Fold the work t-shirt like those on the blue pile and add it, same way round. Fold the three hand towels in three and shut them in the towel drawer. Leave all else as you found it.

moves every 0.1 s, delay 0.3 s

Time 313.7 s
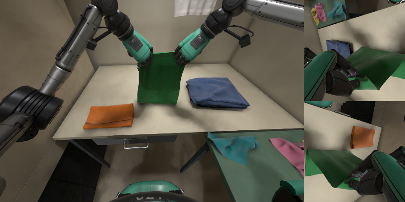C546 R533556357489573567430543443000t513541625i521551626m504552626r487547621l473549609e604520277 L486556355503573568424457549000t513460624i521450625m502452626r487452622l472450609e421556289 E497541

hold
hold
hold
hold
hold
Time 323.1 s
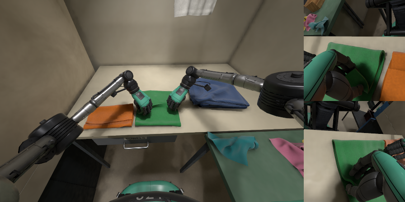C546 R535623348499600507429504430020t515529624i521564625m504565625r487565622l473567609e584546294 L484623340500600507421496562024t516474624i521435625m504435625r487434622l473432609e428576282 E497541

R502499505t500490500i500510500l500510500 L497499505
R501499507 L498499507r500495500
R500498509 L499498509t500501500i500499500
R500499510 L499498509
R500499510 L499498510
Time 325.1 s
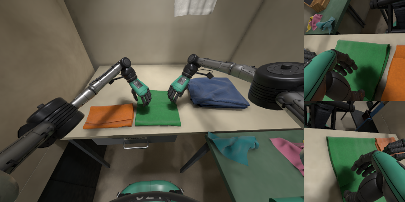C546 R537612357499600507429505430046t515516624i521577625m504577625r487578622l473580609e576542297 L481612349500600507421496562047t515484624i521422625m504423626r487422622l473420609e431566289 E497541

B532501501
B530501501
B525500501
B519500501
B510500501
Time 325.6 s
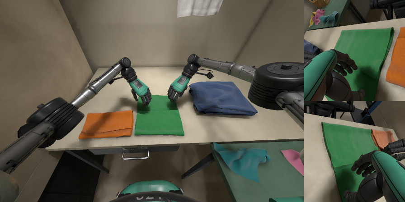C546 R537612356499600507429504430046t515516624i521577625m504577625r487578622l473580609e577542295 L481612348500600507421496562047t515484624i521422625m504423626r487422622l473420609e431566286 E497541

hold
hold
hold
hold
hold
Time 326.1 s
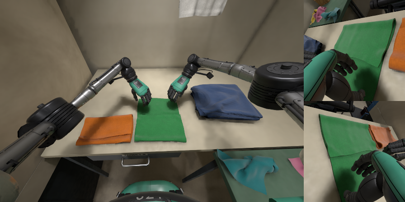C546 R537612356499600507429504430046t515516624i521577625m504577625r487578622l473580609e576542296 L481612348500600507421496562047t515484624i521422625m504423626r487422622l473420609e431566288 E497541

hold
Re502507499
Re503513498
Re503516497
Re501515497
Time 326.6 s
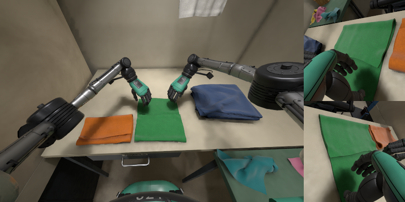C546 R537612356499600507429504430046t515516624i521577625m504577625r487578622l473580609e576542296 L481612348500600507421496562047t515484624i521422625m504423626r487422622l473420609e431566288 E497541

Re500515497
Re499515498
Re498516498
Re497516498
Re496515497
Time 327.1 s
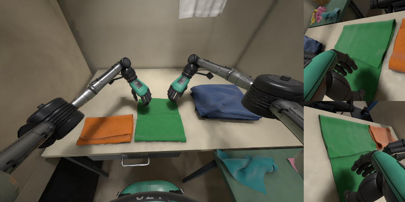C546 R537612356499600507429504430046t515516624i521577625m504577625r487578622l473580609e577549295 L481612348500600507421496562047t515484624i521422625m504423626r487422622l473420609e431566288 E497541

Re495515498
R500500499e495512498
Re497507499
R500499500
hold
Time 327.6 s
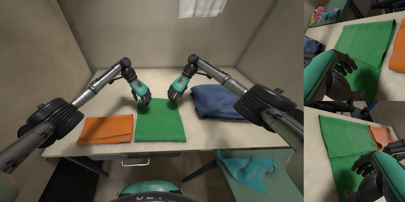C546 R537612356499600507429504430046t515516624i521577625m504577625r487578622l473580609e576557294 L481612348500600507421496562047t515484624i521422625m504423626r487422622l473420609e431566288 E497541

hold
hold
R501499500500504500500 L499498501500496500500
R501497501499509500500 L498497503499492500500
R502496502499514500500 L497496505499487499500
R502496503499517501500 L497496506499483499500
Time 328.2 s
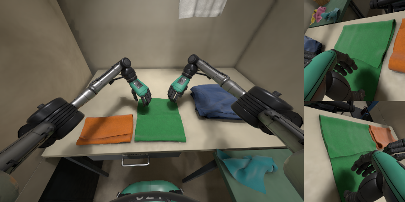C546 R537612356499600507428504430046t515516624i521577625m504577625r487578622l473580609e575559294 L481612348500600507421496561047t515484624i521422625m504423626r487422622l473420609e431566288 E497541

R503497503499518501500 L497497506499481499500
R502497503499519501500 L497497506499481499500
R501497504499519501500 L498497507499481499500
R502498504499519501500 L498497507499481499500
R501498504499519500500 L498498507499482499500
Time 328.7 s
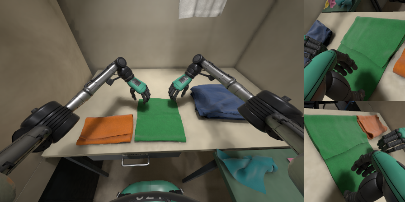C546 R538611358500600505412503452046t515516624i521577625m504577625r487578622l473580609e580561291 L480611351499600505408498538047t515484624i521422625m504423626r487422622l473420609e427568287 E497541

R501498504499519500500 L498498507499482499500
R500498504499519501500 L499499507499481499500
R501499504499519501500 L499499507499481500500
R501499504499519501500 L499499507499482500500
R500499505499518501500e512500493 L499499507499482499500
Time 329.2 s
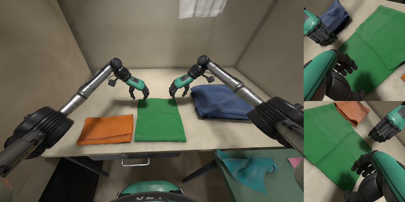C546 R538609360501600503401502485046t515516624i521577625m504577625r487578622l473580609e586563287 L479609355499600502400499506047t515484624i521422625m504423626r487422622l473420609e422571284 E497541

R500500505499519501500 L500500507499481499500
R499500505499519501500 L500500508499481499500e493502496
R499500505499519501500 L500499508500481499500
R499499505500519500500 L500500508500481500500
R497501505500519500500 L501502508500481500500
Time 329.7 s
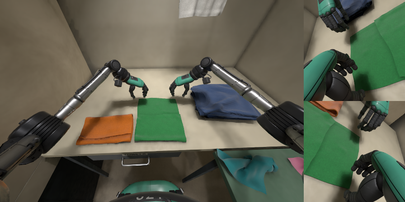C546 R539609362500600500402500519046t515516624i521577625m504577625r487578622l473580609e592564283 L479609358500600500404500472047t515484624i521422625m504423626r487422622l473420609e419573281 E497541

R495502506500519500500 L502502510500481500500
R494504508500519500500 L503503511500481500500
R494504508501519500500 L504504511500481500500
R493505508501519500500 L505505510501481500500
R492506507501519500500 L505506510501481500500
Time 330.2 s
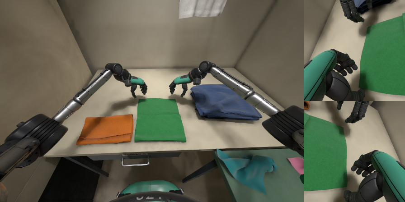C546 R537610365500600499414500551046t515516624i521577625m504577625r487578622l473580609e595565281 L479610363500600499419500441047t515484624i521422625m504423626r487422622l473420609e417574280 E497541

R492508507500518500500 L505508509500482500500
R493510506500519500500 L504510508500481500500
R494511506500519500500 L504511507500481500500
R494513504500519500500 L503512506500481500500
R496516503499518499500 L502516504499482501500
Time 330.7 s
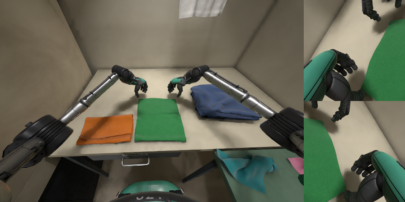C546 R533613369500600499435500576046t515516624i521577625m504577625r487578622l473580609e595567280 L481613369500600499443500418047t515484624i521422625m504423626r487422622l473420609e420576280 E497541

R498519502498517499500 L502520502498484501500
R499522501496512498500 L501523501496488502500
R500523500496506498500 L500522501495493502500
R499515500497502498500 L500514501
hold
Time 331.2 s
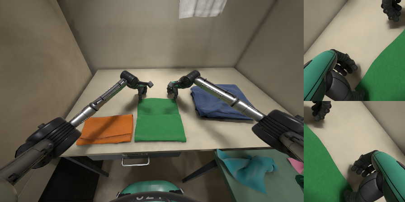C546 R531622371500600497463503593046t515516624i521577625m504577625r487578622l473580609e591570281 L483622371500600497471497404047t515484624i521422625m504423626r487422622l473420609e426579280 E497541

L500502499m500499500
hold
Rt500502500i500498500m500498500r500498500l500497500 Lt500497500i500503500m500502500r500503500l500502500
R501503499t500506499m500499500r500494500l500494500 L500502499t500495500r500506500l500506500
R501503497t501513499i500495500m500497500 L499502497498500501500t501487498i500507499m500503499
R502503496498500499500t502521496i500489499m500495499 L499502496t502478495i500512498m500506498r500504500l500505500
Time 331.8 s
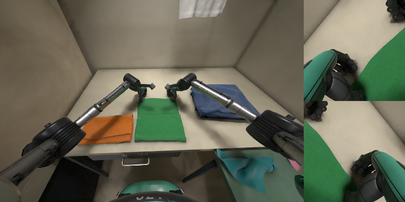C546 R531626371502600494466506594046t515516624i521577625m504577625r487578622l473580609e588572282 L482626371499600494475494403046t515484624i521422625m504423625r487422622l473420609e429579281 E497541

R502503496t502521495i500487498m500494499r500497500l500498500 L499502496t502477494i500513497m500507498r500503500l500503500
R502503496497500499500t502523492i500485497m500491498r500496500l500495500 L499501497498501500500t502479494i500513498m500508499r500504500l500504500
R502502496i500489498m500492499r500494500l500494500e502496501 L499500497t501484494i500511497m500508499r500505500l500505500
R502501497498500499500t501511496i499491498m500493499r500494500l500494500 L499500497498500501500t501489496i499509498m500507499r500506500l500505500
R502501497498500499500t500510496i499491497m501493499r500495500l500495500 L499500497498500501500t500492497i499508498m500507499r500506500l500506500
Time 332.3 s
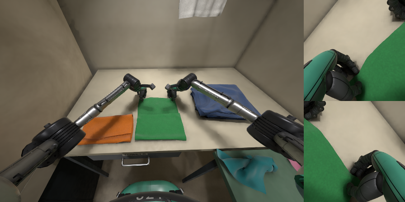C546 R531626370503600493466507594019t517536621i521568624m504572624r487572622l473574609e589572282 L482627370498600492476492403016t517463620i521434623m504429624r487429622l473427609e429580280 E497541

R501501496497500499500t500511496i499490497m501493499r500496500l500496500 L499500497498500501500t500494498i499508498r500505500l500505500
R502501496497499499500t501512495i500489497m500494499r500497500l500496500 L499500497498500501500t501493498i500509498m500505500r500505500l500505500
R502501496497499499500t501513495i500487497r500497500 L499500498497500501500t501491496i500509497m500505499r500504500l500504500
R502502497497500499500t501514494i500486496m500494499r500497500l500497500 L499500498497500501500t501490496i500510497m500506499r500504500l500504500
R502502497496500499500t501515493i500485495m501494498r500497500l500497500 L499500497496500501500t501488494i500511496m500507498r500503500l500503500
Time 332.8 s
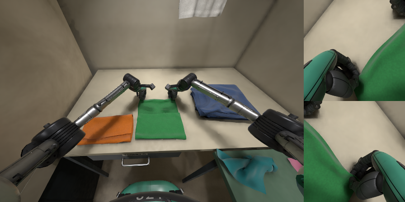C546 R532627369504599490467511594002t517546619i520562623m504563623r487564622l473566609e589571282 L482627368497599489475489404000t517451617i520442623m504439623r487437622l473435609e429579280 E497541

R502503497495500498500t501516493i499484495m501493498r500497500l500497500 L499501497496500501500
Lt501488495i499511496r500502500l500502500
R501503498t501516492m500493498r500498500 L500501500499500500500t500490496i499510497m501505499r500502500
Rt501516492m500492497r500498500l500498500 Lt500492497i499509497r500502500l500502500
Rt501517491i500483494 Lt501486493i499513495m501507498r500502500l500502500
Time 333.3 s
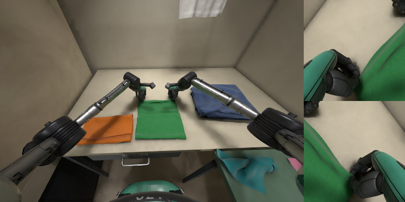C546 R532626367505599484466516593000t518546620i521562625m505561624r487559622l473561609e588570283 L481627367496598483475483405000t518451618i521443623m504442623r487443622l473441609e430578281 E497541

Rt501518491i500482494 Lr500502500l500502500
Rm500492497r500499500 Lt501484492i499514495
Lm500507497
Rr500499500l499499500 Lt501483491i500515494r500501500l500501500
Rt501519490i499482493 Lm500508497
Li499515494r500501500l500501500
Lr500501500
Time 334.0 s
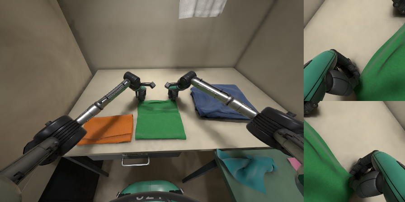C546 R532626367506599484467517593000t518546620i521562625m504560625r487556622l473558609e588570284 L482627367496598483475482405000t517451620i521444625m504443624r487447622l473444609e430578282 E497541

Lt501482491i498515494l500501500
Lm501508497r500501500
hold
Li499516493r500501500l499501500
Lt501481490
Ll500501500
R501500499 L499499500t501481490
R501495498500500500500 L499493499501500500500i498517493
R501486496501500500500 L500485497502500500500m500509496e490497500
R500476494503500501500m501492496 L500476494503500499500r500501500l500501500
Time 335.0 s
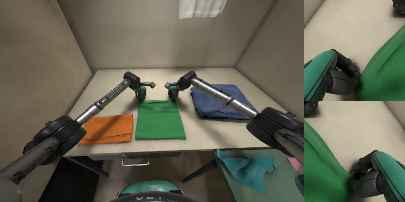C546 R532626367506599484466517593000t518546620i521562625m504560625r487555622l472557609e588570284 L482626367496598483475482405000t518451620i522444625m504444625r487449622l472447609e430578282 E497541

R499472490504499501500 L501472490504500499500
R500473485505499502500 L501473485505500498500t503483490i499519492r500501500
R501475481505500502500 L500476481505500499500r500501500
R502478479505500502500 L500478479505500499500
R501481477505500502500 L501481476505500498500
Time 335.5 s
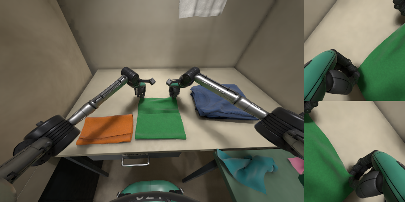C546 R532617364505599488466513593000t518546620i521562625m505560625r487555622l472557609e592568282 L482616364497599488475487404000t516449619i520443625m504449623r487450622l473448609e425577281 E497541

R501485474505500502500 L501485474506500498500r500499500l500499500
R501490472506500502500 L501490472506500499500i501519492
R502496470506500502500 L501496470506500499500t502490494i502514495m501502499
R502499470506500503500i499481493m500492497e521493477 L501500469505500498500t501498498i502510497m501500500
R502501469505500502500 L501502469505500498500t500507501i502504499m500498501
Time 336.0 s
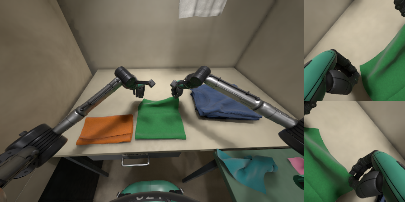C546 R533607352501600498466502594000t518546620i521562625m505560625r487555622l472557609e603566273 L482607352500600499475499403000t515449619i518443626m504449623r487450622l473447609e416580275 E497541

R501503469505500502500 L501502470505500499500t499510503i500501500m500497502
R501504469505499502500m500491496r500499500l500499500 L501503470506501499500
R501504470505499502500t501519490 L501504470505501499500t499508503i500503501m500502501e485504481
R502505471504500501500 L501505470504500499500t500504502i500504501e487503482
R501509472502500501500 L501508472502500499500t500502501
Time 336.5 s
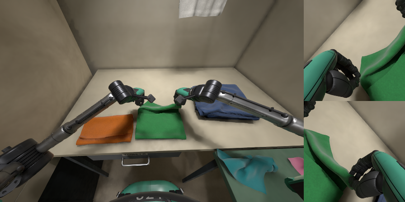C546 R534607337497600509466490594000t518546620i521562626m504559625r487555622l472557609e613563261 L483606337502600509476510404000t515457621i521444626m504447625r487449622l473447609e408585265 E497541

R500513473 L501513473t500499501
R500516475 L500517476i500501500
R500519477 L500519477t500498500i500501500
R500519480 L500518481t500497500
R500514486 L500514486t501496499i500504498m500501499
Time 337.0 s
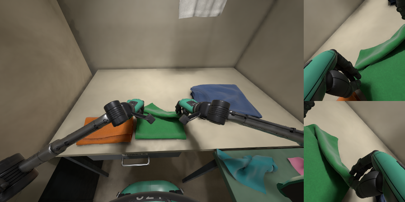C546 R534611323495599514466485593000t518546620i521562626m504559625r487554622l472556609e619559251 L483611323504599515475515404000t515462624i521448626m504450625r487449622l473447609e402588255 E497541

R500507493 L500508493t502484494i499510496m500504498
Lt503477490i498514494m501506497
Lt502487495i499508497m500503499
Lt501498499i501504499m500501500
Lt501501500i502503499m499500500
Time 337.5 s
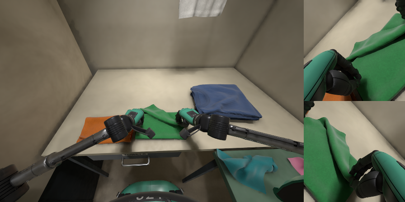C546 R534618316495599514466485593000t518546620i521562626m504559625r487554622l472556609e621559247 L483618315504599514475515404000t514457623i521450625m504451624r487449622l473447609e399590249 E497541

L500497502t501502499i500501499m500499500r500499500
L501493506499501500500t501503500i500497500m500496500r500497500l499497500
L502488512498502500500t501504500i501491501m500493501r500494500l500495500
L503483517498503501500t501506501i500491501m500491501r500493500
L504481521498503501500i500492500r500494500l500494500
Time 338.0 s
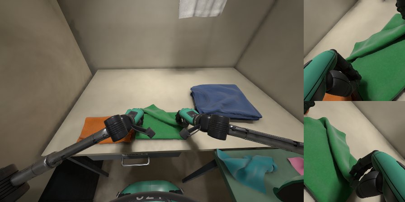C546 R534618316495599514466485593000t518546620i521562626m504559625r487554622l472556609e621559247 L483617316504599514475515404000t514461623i521451625m504450625r487449622l473447609e399590249 E497541

L505482523497503501500t500506501i500489501m500493500r500493500l500494500
L507486525497504501500t500502500m500497500r500496500
L509491527497504501500t500505500i500491500m500494500r500494500l500493500
L510496527497503501500t500502500i500497499m500498500r500497500l500496500
L511500527496503501500t500506501i500495499m500494500r500494500l500493500
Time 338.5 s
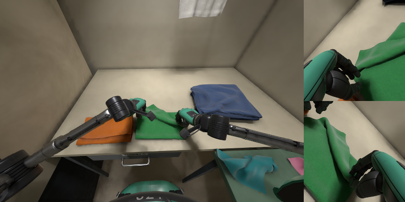C546 R534618316495599514466485593000t518546620i521562626m504559625r487554622l472556609e621559247 L485609326503600509470510405013t515468624i521440627m504439625r487439622l473438609e403588258 E497541

L513502527497503501500t500503500i500498499m500498500r500497500l500497500
L514502527497502502500t500506500i500494500m500494500r500494500l500494500
L514503526497502502500t500503500i500497500m500497500r500498500l500498500
L514503526497502501500t501506500i500493500m500493500r500494500l500494500
L514506525497502501500t501503500i500497500m500497500r500497500l499497500
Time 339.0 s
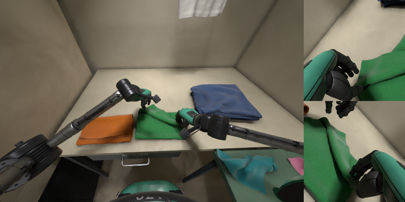C546 R534618315495599514466485593000t518546620i521562626m504559625r487554622l472556609e621559247 L491609339501600502464503407025t514473625i521433625m504433626r487432622l473430609e413585269 E497541

L513509524497502501500t500507500i500494500m500494500r500493500l499493500
L511515522498501501500t500503500i500498500m500498500r500497500l500497500
L509520519498500501500t500504500i500496500m500496500r500496500l500496500
L507524513
L504527507499500500500t500502500
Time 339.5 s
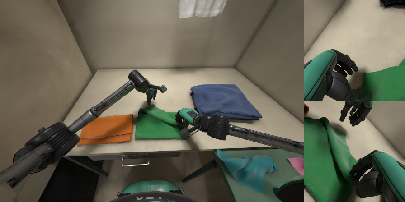C546 R534618315495599514466485593000t518546620i521562626m504559625r487554622l472556609e621559247 L498612352498600496461495408041t515481625i521425626m504425626r487424622l472422610e425582278 E497541

L502526503
L500521501
L500513500e499501499
hold
hold
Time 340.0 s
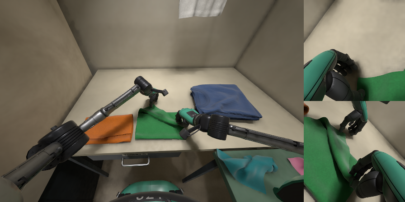C546 R534618315495599514466485593000t518546620i521562626m504559625r487554622l472556609e621559247 L500624357497600493461493408046t515484625i521423626m504422626r487422622l472420610e432582279 E497541

hold
L499502499499500501500t500497500i500501500m500501500r500505500l500504500
L498502497t501491499i500504500m500502500r500507500l500507500
L498502496498500501500t501481497i500510499m501505499
L498502496t501480496i500512498m501506499r500504500l500504500
L498502497498500501500t502476493i500516497m500509498r500504500l500504500
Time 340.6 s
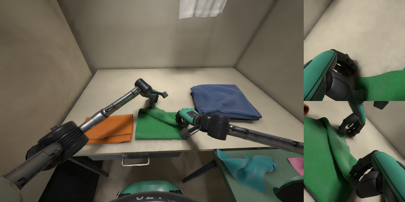C546 R534618316495599514466485593000t518546620i521562626m504559625r487554622l472556609e621559247 L500626357497600493461493408045t515483625i521423626m504423625r487424622l472422610e431582279 E497541

L498501497t502479492i499514496m500510498r500505500l500505500
L498500497498500501500t502484494i499511497m500509499r500506500l500506500
L499499497498500501500t501489496i500510498m500507499r500506500l500506500
L499499497498500501500t501489496m500505500r500505500l500505500
L499499497498500501500t501488495i500512497m500505500r500505500l500505500
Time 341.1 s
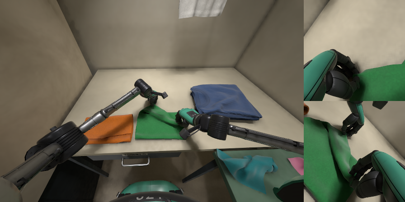C546 R534618316495599514466485593000t518546620i521562626m504559625r487554622l472556609e621559247 L500627356496600491461491408003t517455619i520439623m504435623r487433622l472431610e431583278 E497541

L498500497497500501500t501487494i499513496m500505499r500504500l500504500
L499500497497500502500t501485493i499514495m500506498r500504500l500504500
L499501498496500502500t502483492i499515495m500506498r500503500l500503500
L499501498496500502500
Lt502484493l500502500
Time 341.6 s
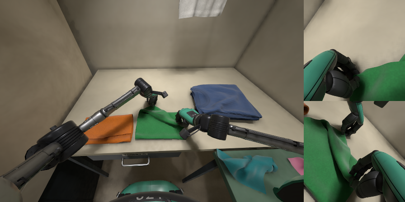C546 R534618316495599514466485593000t518546620i521562626m504559625r487554622l472556609e621559247 L499626354495599487461486409000t517455620i521440624m504440624r487441622l472438610e431582279 E497541

Lt501485493m501506498r500502500
Lt501487494i500514495l500502500
Lt502482491i500517494m500507497
Lt502481491m500507497
Li499517494
Lt501480490i498517493m501508497r500501500
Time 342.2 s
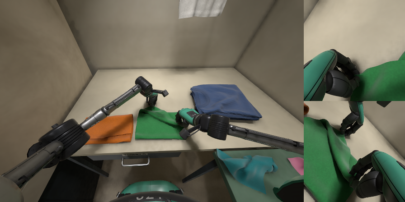C546 R534618316495599514466485593000t518546620i521562626m504559625r487554622l472556609e621559247 L499626353493598483461482410000t517455620i521440625m505441624r487445622l473443610e432581280 E497541

Li498518493l500501500
L500502499m500508497
Lt502479490r500501500
hold
Ll500501500
Lt502479489i499519493m501508497r500501500
hold
Lt502478489
Li500520493r500501500l500501500
L499500499m500508496
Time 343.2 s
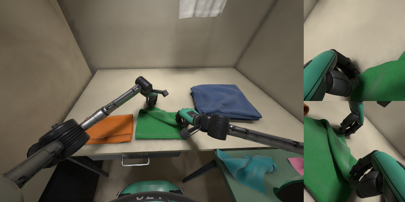C546 R534618316495599514466485593000t518546620i521562626m504559625r487554622l472556609e621559247 L499626353493598483461482410000t517455621i520440626m504442625r487447622l473445610e432581280 E497541

L499495496500500500500t502477488i499520492
L500489493501500499500t501476488m500509497r500501500l500501500
L500481490502500499500
L499479487503500499500i498520492
L498479485504500498500t502477488i498522491r500501500l500502500
L496481483505500498500m500502499
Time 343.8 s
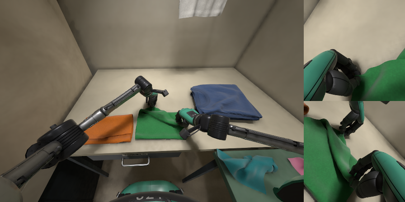C546 R534618315495599514466485593000t518546620i521562626m504559625r487554622l472556609e621559247 L499624352493598484461482409000t517455622i522441626m504448623r487448622l473446610e431581279 E497541

L493482482505500498500r500501500
L490485481505500498500t505477488
L488487480505500497500
L488491479505500497500
L488495478506500498500
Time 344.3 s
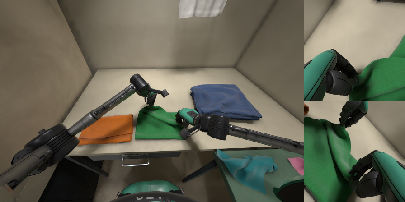C546 R534618316495599514466485593000t518546620i521562626m504559625r487554622l472556609e621559247 L497614344496600492461491408000t514453621i515440626m504451622r487449622l473448610e423583276 E497541

L489499477505500498500r500501500
L490502476505500498500
L490503476505500498500
L490504476505500498500e478502479
L491505476504500498500e480500479
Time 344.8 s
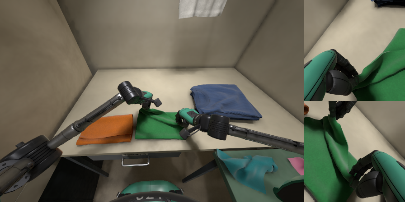C546 R534618316495599514466485593000t518546620i521562626m504559625r487554622l472556609e621559247 L491610334501600502461503408000t514453621i516440626m504451622r487450622l473448610e412586267 E497541

L493508476503500498500e482501479
L494509477503500498500
L495513479502500499500
L496512482
L498511486501500500500
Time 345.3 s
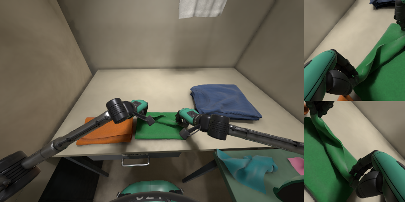C546 R534618316495599514466485593000t518546620i521562626m504559625r487554622l472556609e621559247 L487612322505599511461512409000t515453621i516439626m504451622r487451622l473448610e401588256 E497541

L499508492
hold
hold
hold
hold
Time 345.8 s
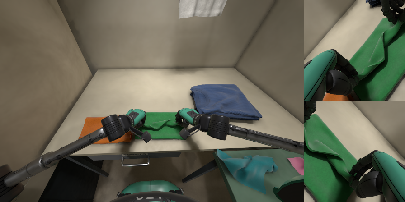C546 R534618316495599514466485593000t518546620i521562626m504559625r487554622l472556609e621559247 L485618314506599514462515409000t515453621i516439626m504451622r487451622l473448610e397588248 E497541

R500501498499500500500 L498501498499500500500
R500502497498500499500 L496502496498499501500
R501503497497500499500 L495503494497499501500
R501503497497500499500 L495503494497498501500
R501503497497500499500 L495503495497498501500
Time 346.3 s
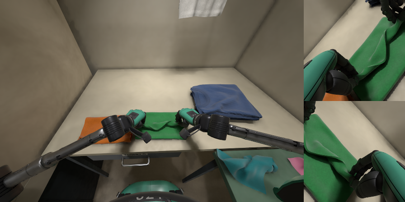C546 R534618315495599514466486593000t518546620i521562626m504559625r487554622l472556609e621559247 L485618313506599513462514409000t515453621i516439626m504451622r487451622l473448610e397588248 E497541

R500503497497500498500t501517492i499482494m500492497 L496503495497499501500i504521492
R500502497498500499500t500514494i499484494m500493497 L497502495t503485493i504519493m500499500r500498500l499498500
R501501497t500512495i499485495m500494497 L498501496t501500500i502510497m500494502r500494500l500495500
R502500496t499507498i499488496m501496498r500502500l500501500 L498500497t498513503i499501499m500491503r500490500l500492500
R502500496t498496501i499495498m501499499r500505500l500505500 L498500497i499503499r500493500l500495500
